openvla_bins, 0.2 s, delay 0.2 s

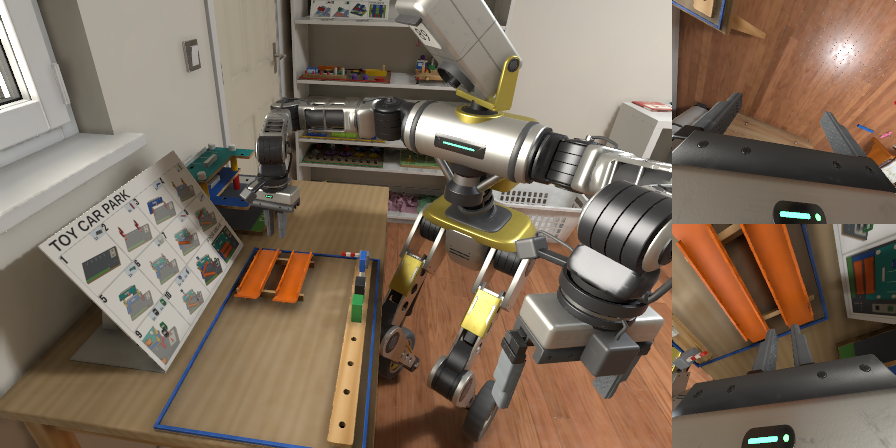R -146 18 971, -2 86 50, -95 -17 26, 20. L 238 180 432, -2 86 52, 99 -4 11, 110. Base. Camera 613, 2 -86 -51

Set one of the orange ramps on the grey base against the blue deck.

134 140 118 128 123 125 46 128 128 128 128 128 128 255 128 128 128
